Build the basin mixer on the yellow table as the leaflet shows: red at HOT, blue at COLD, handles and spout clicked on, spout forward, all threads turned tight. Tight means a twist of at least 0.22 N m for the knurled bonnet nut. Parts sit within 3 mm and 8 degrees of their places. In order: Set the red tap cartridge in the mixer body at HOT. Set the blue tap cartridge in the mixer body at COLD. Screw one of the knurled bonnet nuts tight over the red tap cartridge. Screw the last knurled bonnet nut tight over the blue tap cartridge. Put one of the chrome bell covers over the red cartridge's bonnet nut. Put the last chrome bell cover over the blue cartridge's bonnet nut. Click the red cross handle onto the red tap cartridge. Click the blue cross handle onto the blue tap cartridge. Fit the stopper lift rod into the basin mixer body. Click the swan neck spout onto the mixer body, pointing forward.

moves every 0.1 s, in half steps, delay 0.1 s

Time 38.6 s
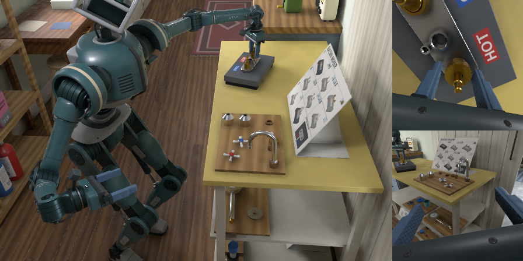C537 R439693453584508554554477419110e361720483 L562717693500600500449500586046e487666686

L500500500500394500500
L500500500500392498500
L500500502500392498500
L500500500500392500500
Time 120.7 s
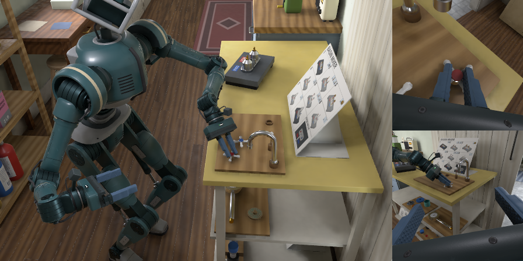C537 R439693453584508554554477419110e361721483 L520729518537565433413500451019e511697628

L518454560500484500500e509474544
L524452585500478500500e503474563
L526456598500474500500e497474577
L529460604500474500500e490472581
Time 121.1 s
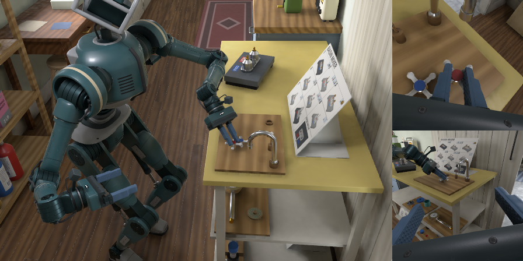C537 R439693453584508554554477419110e361721483 L523721531545564438419500441019e512691641

L530464607500474500500e484472582
L530468609500474500500e479468588
L530470611500474500500e473462589
L529470613500474500500e464458589
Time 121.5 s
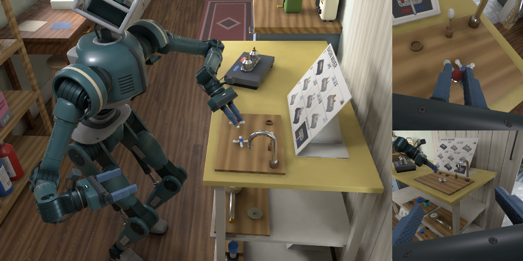C537 R439693453584508554554477419110e361721483 L530713556557564449433500426019e507684659

L529472613500474500500e459454586
L530474611500474500500e453448583
L530476611500474500500
L527476612500476500500
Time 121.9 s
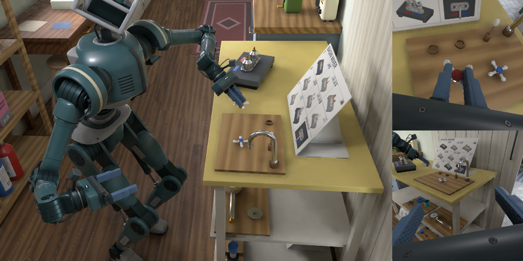C537 R439693453584508554554477419110e361721483 L536707580566564460448500414019e497674677

L527478612500476500500
L527478612500474500500
L529480615500474500500
L527482614500474500500
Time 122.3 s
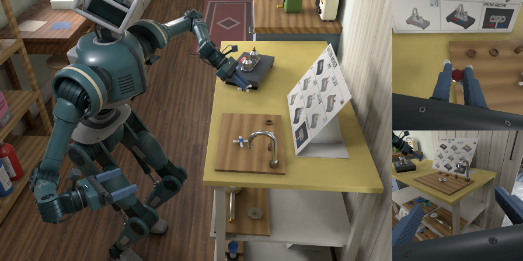C537 R439693453584508554554477419110e361721483 L541703601571564471463500407019e481661690

L527482614500474500500
L527482614500474500500
L527484614502474500500e431462523
L527486614502474500500e438468516
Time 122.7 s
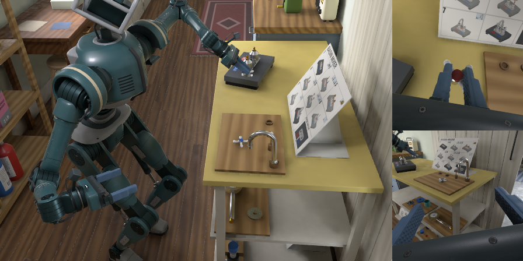C537 R439693453584508554554477419110e361721483 L547699625575564485481500402019e466650696

L527488614500476500500
L525490614500476500500
L525492616500474498500
L525494616500474500500
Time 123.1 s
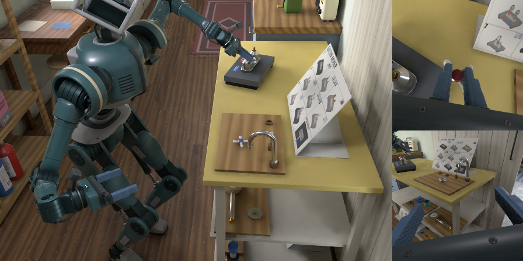C537 R439693453584508554554477419110e361721483 L553697649577564499498500400019e455644698

L525496616500474500500
L525498614502474500500
L525502614502474500500
L522506609500476500500
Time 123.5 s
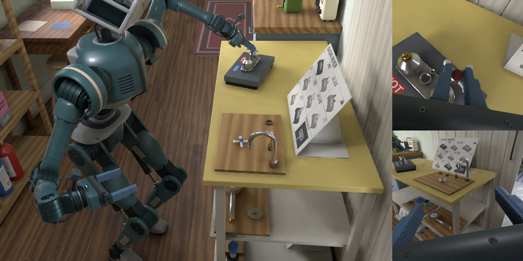C537 R439693453584508554554477419110e361721483 L559696673575564513517500402019e452642698

L519508601500478500500
L515508576500482500500
L510506548500488500500
L504502523
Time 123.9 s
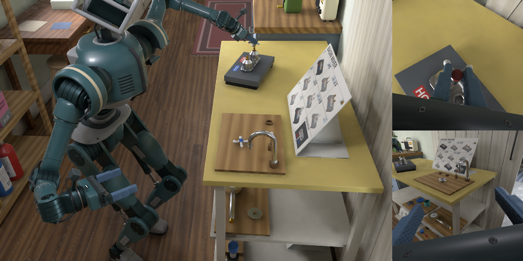C537 R439693453584508554554477419110e361721483 L563698692573565524531500405019e453642698

hold
hold
hold
hold
hold
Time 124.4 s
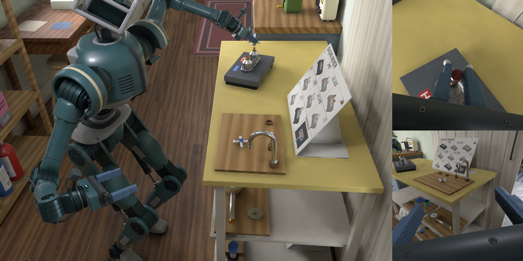C537 R439693453584508554554477419110e361721483 L563698693572564525533500405019e453642698

hold
L500500498
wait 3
L502506500
L502512500500498502500
L500516500
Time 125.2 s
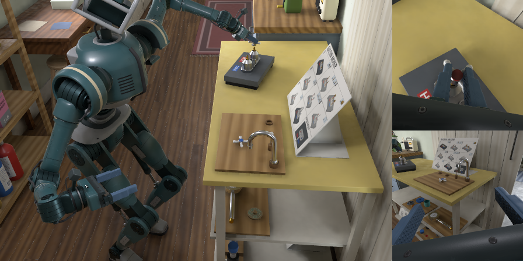C537 R439693453584508554554477419110e361721483 L563699693572565525533500406019e454642698

L500516500
L500516500
L500516500
hold
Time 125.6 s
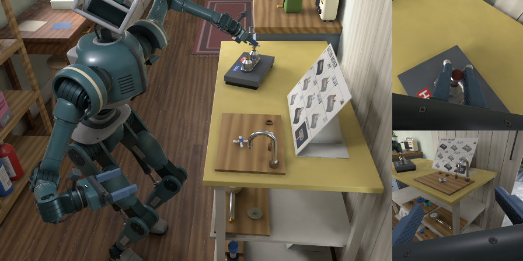C537 R439693453584508554554477419110e361721483 L563703693572565525534500406019e455643698

hold
L498500500
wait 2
L500506500
L500514500
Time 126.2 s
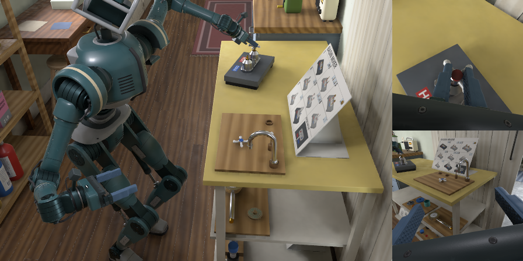C537 R439693453584508554554477419110e361721483 L563704693572565525533500406019e455643698

L500518498
L498524498
L498528498
L500532500
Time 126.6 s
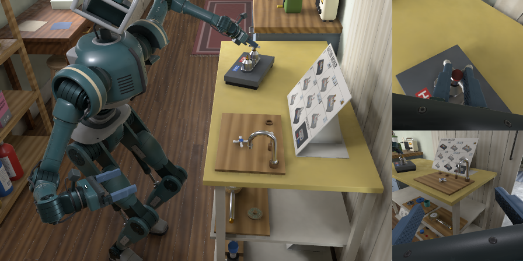C537 R439693453584507554554477419110e361721483 L563704693573563526534500406019e455644698

L498532498
hold
hold
L498522498
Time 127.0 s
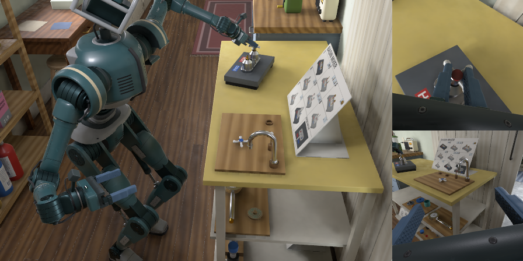C537 R439693453584507554554477419110e361721483 L563704693574563526534499406019e455644698

L498510498
L498502498
L498494498
L498492498
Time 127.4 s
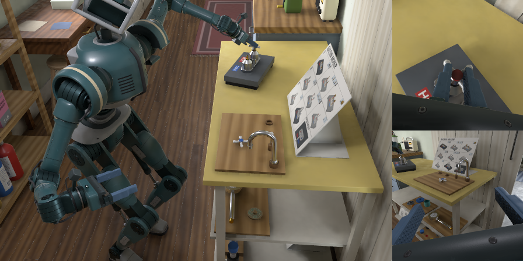C537 R439693453584508553554477419110e361721483 L563704693572565525534500406019e455644698

hold
hold
L498492498500502500512
hold
hold
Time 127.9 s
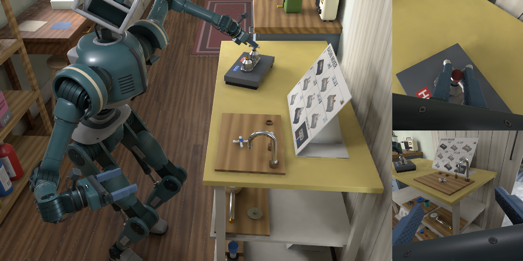C537 R439693453584508554554477419110e361721483 L563704693572565525533499406024e455643698

hold
L500500498
L497484481502504500500
L491472458500512500500
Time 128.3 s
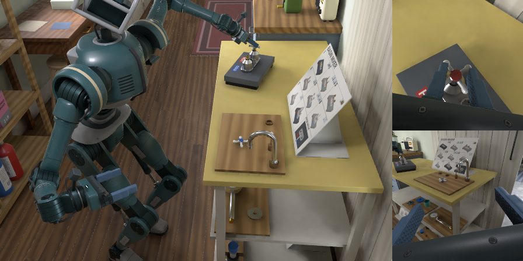C537 R439693453584508554554477419110e361721483 L563702692572565524532500405031e455643698

L484476426500518500500
L479488399500522502500
L477500386500524502500
L475508384500524502510
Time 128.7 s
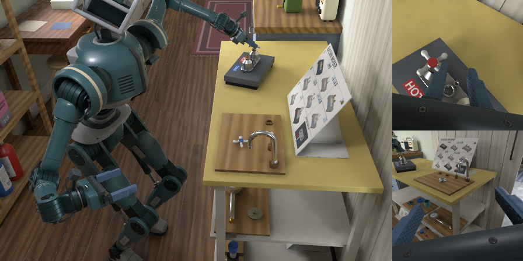C537 R439693453584508554554477419110e361721483 L559699676574566515520500402031e453642698

L475514384500526502500
L475518384500526502500
L475520386500524502500
L475520386500524502500
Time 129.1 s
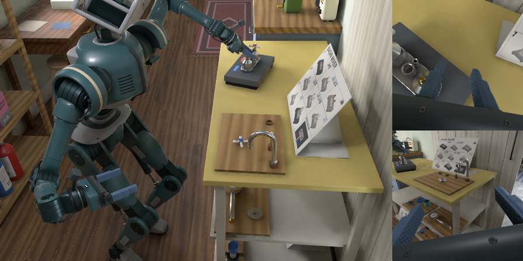C537 R439693453584508554554477419110e361721483 L554702651574567501501500400041e459645697

L475520386500526502500
L475522386500526502500
L475522386500524502500
L475524386499524504500
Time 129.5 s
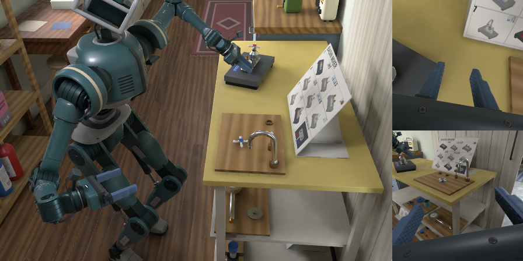C537 R439693453584508554554477419110e361721483 L548706628572568488483500401041e471653695

L473524386500526502500
L473524388500526502500
L473522388500524502500
L473522386502524502500
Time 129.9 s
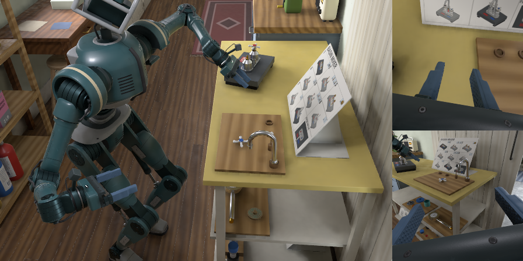C537 R439693453584508554554477419110e361721483 L542711604568569475466500406041e486665687

L473524386502524502500e572560435
L473524388500524502500
L473522388500526502500
L471522387502526502500
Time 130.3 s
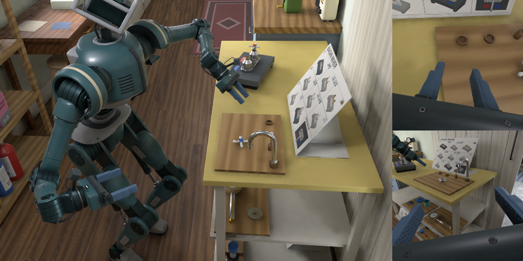C537 R439693453584508554554477419110e361721483 L537716580562570464450500413041e500678672

L471520387502524500500
L471520387500524500500e542540410
L472518394500524502500e534530410
L474516402502522502500e528524420
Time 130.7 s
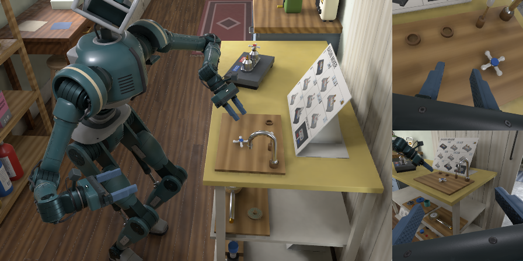C537 R439693453584508554554477419110e361721483 L530720556554571455435500424041e509687653

L479512423502518502500e519516438
L486506449500512500500
L492502476
hold
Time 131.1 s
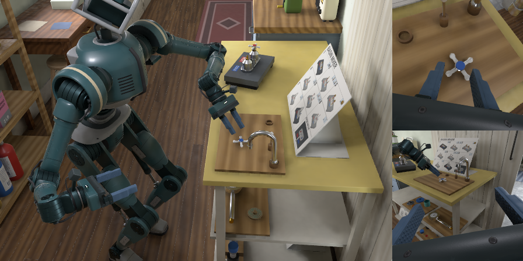C537 R439693453584508554554477419110e361721483 L527722542548572449427500432041e512690643

hold
hold
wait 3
L502500502
hold
